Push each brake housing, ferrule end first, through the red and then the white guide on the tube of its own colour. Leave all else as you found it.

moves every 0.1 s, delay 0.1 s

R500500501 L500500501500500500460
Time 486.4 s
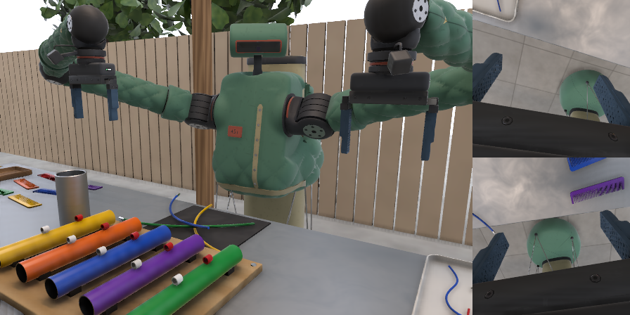C511 R414521469500600500411500546110e343486571 L561529394500600500411500546110e660494470

L497500503500502500460
L492501505500506500460
L484503509500511500460
L479505511500515500472
L476505512500518500500
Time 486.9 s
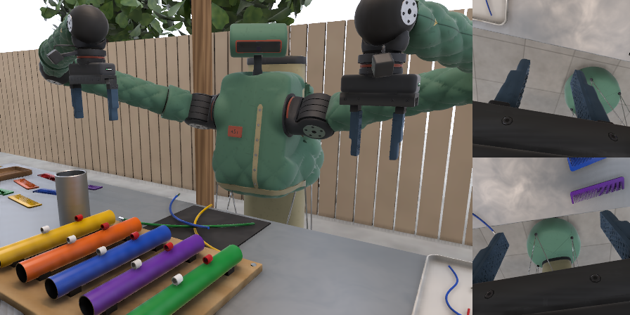C511 R414521469500600500411500546110e343486571 L556530397500600501419500558042e658494468

L475505513500519500500e486492491
R499500502 L474505513499519500500
L474506513499519500500
L475505513500519500500
L475506513500518500500
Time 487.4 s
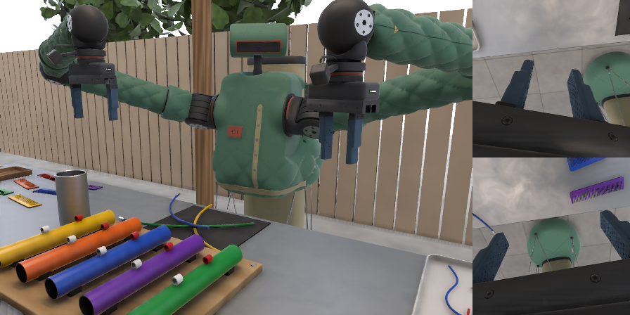C511 R414521469500600500411500546110e343486571 L542533403501600500443500582042e652491464

L475505513500518500500e485493491
L475506513500519500500e484492491
L475505513500519500500
L475506513500519500500
L475505513500518500500
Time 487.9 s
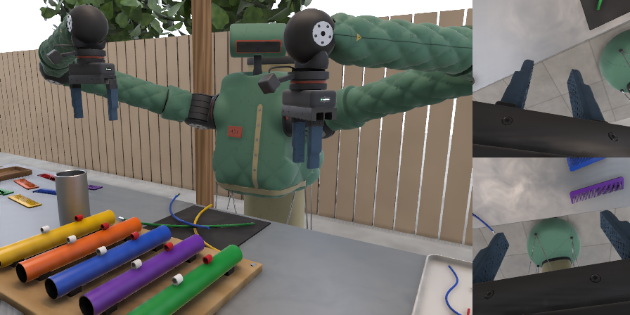C511 R413521469500600500411500546110e343486571 L529536409501600500474500596042e644488459

L475506512500518500500
L474505513500519501500e481495490
L475505513500519501500e480495490
L475505513500519500500e480495490
L475506512500518500500e480498489
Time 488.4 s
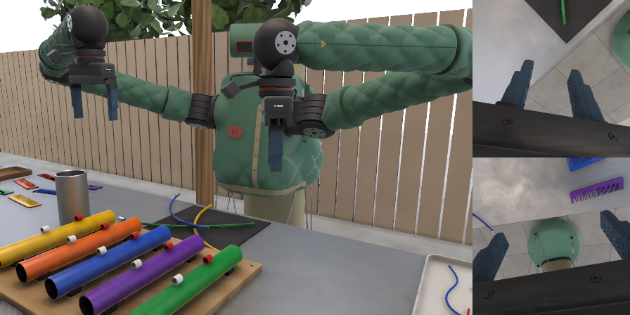C511 R413521469500600500411500546110e343486571 L516539414501600500507500600042e635486454

L475506513500518500500e479498489
L476506513500519500500e479498490
L475506513500519500500e478498490
L475506512500518500500e478499490
L475505513500518501500e478499490
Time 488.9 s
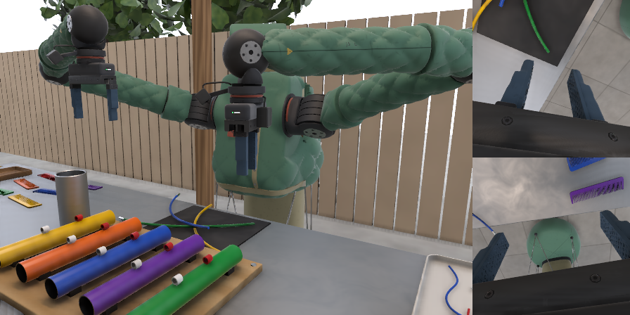C511 R413521469500600500411500546110e343486571 L503542420501600500539500592042e625485449

L475506513500519501500e478498491
L476506513500519500500e477501490
L476506512500519500500e476502490
L475505512500518500500e476500491
L475506512500518500500e476501491
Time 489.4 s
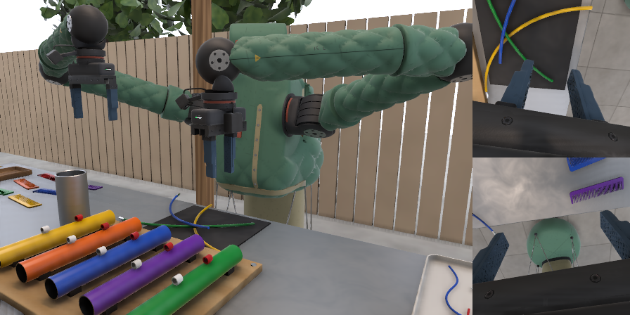C511 R413521469500600500411500546110e343486571 L490545426501600500568500573042e614484445

L475506513500519500500e474502491
L476506512500518501500e476502492
L476506513500519501500e474503492
L476506513500519500500e475502493
L475506513500519500500
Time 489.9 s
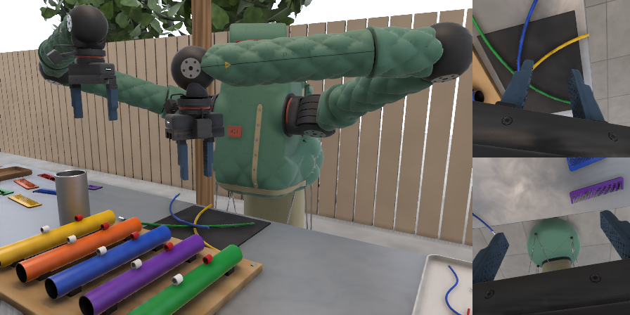C511 R413521469500600500411500546110e343486571 L477548432500600500589500546042e602484441

L475508512500518500500
L478510511500517500500
L480512510499516501500
L483511509499513501500e481505495
L488509507500509500500e485504496
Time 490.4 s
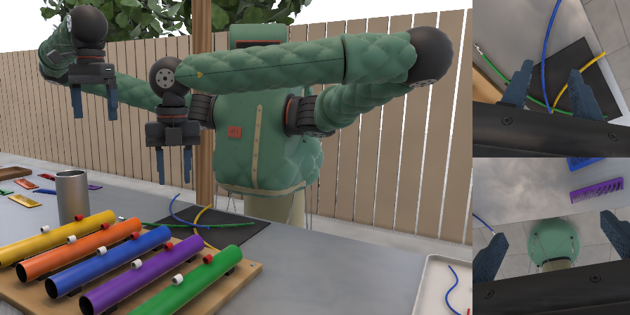C511 R413521469500600500411500546110e343486571 L466554437500600500598500518042e591487438

L493505504500505500500e490502498
hold
hold
hold
hold
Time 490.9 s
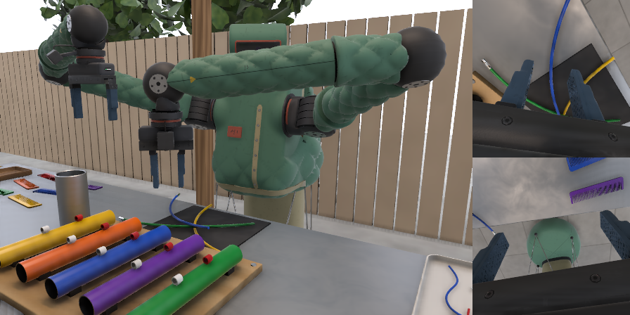C511 R413521469500600500411500546110e343486571 L464555438500600500599500514042e589487437

hold
hold
L501500501
hold
L501500501
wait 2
L501508501500497500477
L501516500500494500500
L502523499500492500500
L502523499500493500500e497508497
L501521500500495500500
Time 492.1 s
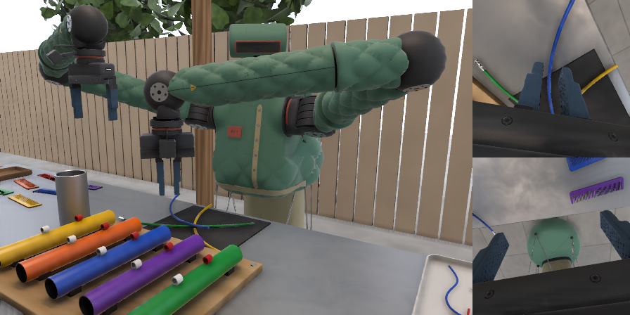C511 R413521469500600500411500546110e343486571 L464562437500600500597500522019e589490436

L500516500
L501513500
L501509500
L501505501
hold
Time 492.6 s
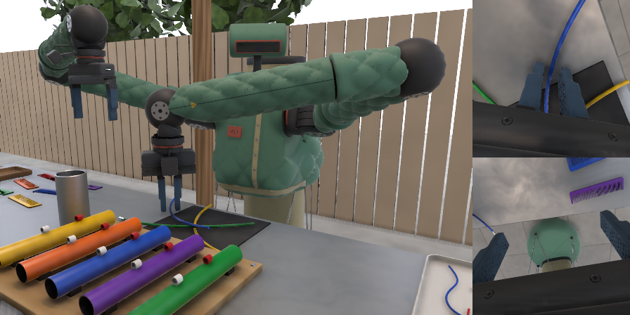C511 R413521469500600500411500546110e343486571 L464568437500600500597500525019e588493435

hold
L500502501500499500481
L500501501
L500494501
L501484501
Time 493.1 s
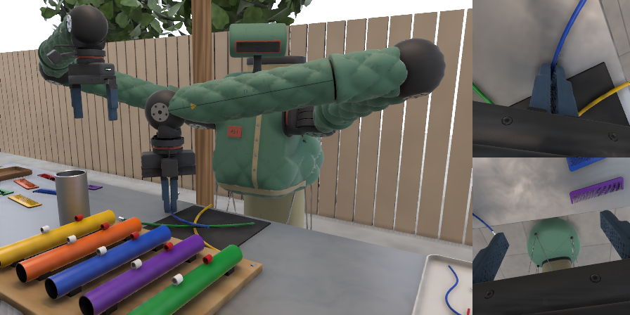C511 R413521469500600500411500546110e343486571 L464568437501600500597500526004e588492435

R501500501 L501472500500499501500e502490503
L502465498501497501500e503485505
L505463494501493500500e505483506
L508467492501489500500
L507475492500489500500
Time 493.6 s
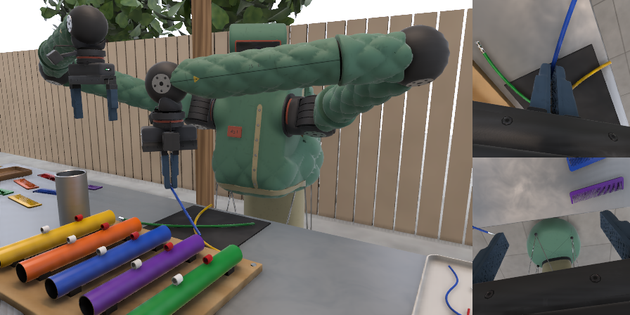C511 R413521469500600500411500546110e343486571 L466551435500600501594500535004e591485438

L506484493500492500500
L503493497500496500500
hold
hold
hold
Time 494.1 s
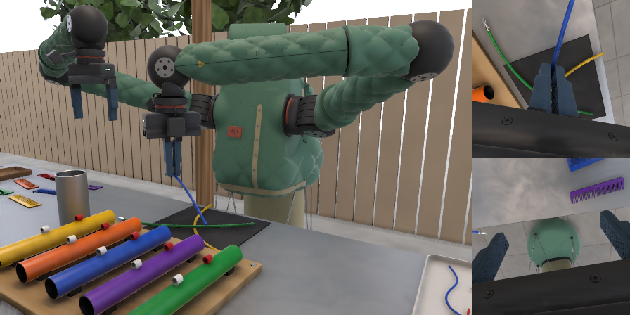C511 R413521469500600500411500546110e343486571 L467547433500600501591500542004e593484439

hold
hold
hold
hold
L503499497500495500500
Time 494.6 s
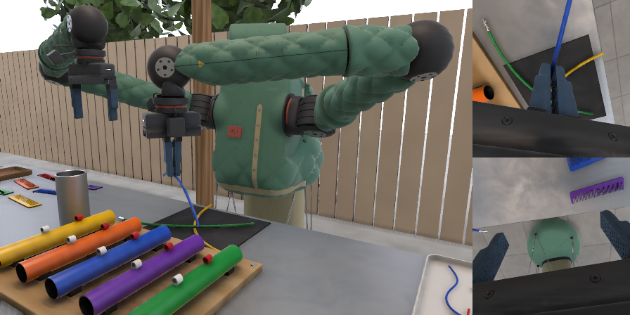C511 R413521469500600500411500546110e343486571 L467547433499600501591500542004e593484439

L507499492501490500500
L510500488501486501500
L511501486501483501500e509499502
L512500484501481501500
L512499484500481500500
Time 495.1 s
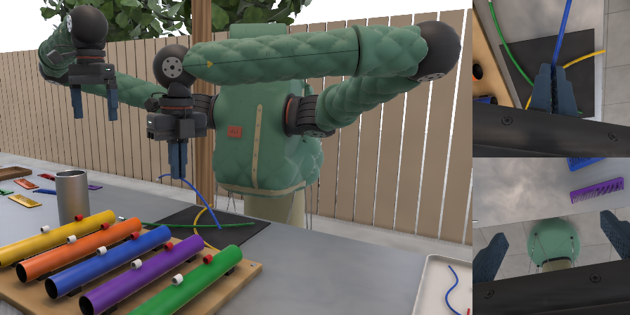C511 R413521469500600500411500546110e343486571 L472547427498600502577500563004e598483440

L513500484500481500500
L513500485501481501500
L512500485501481501500
L512500485500481501500e509500502
L512499485500481501500e508498503
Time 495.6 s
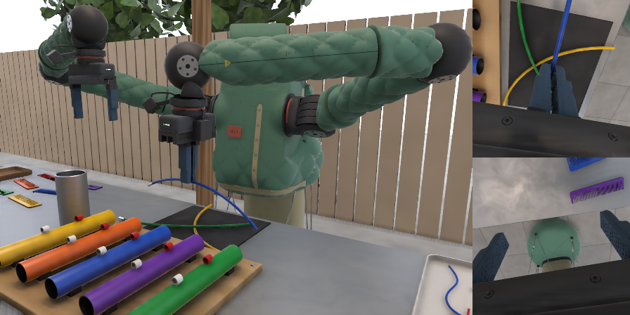C511 R413521469500600500411500546110e343486571 L478547418496600502551500586004e604484441

L512499485500481501500e509499503
L512500485501482501500e508501502
L512500484500481501500
L511500485500481502500
L510501487500482503500
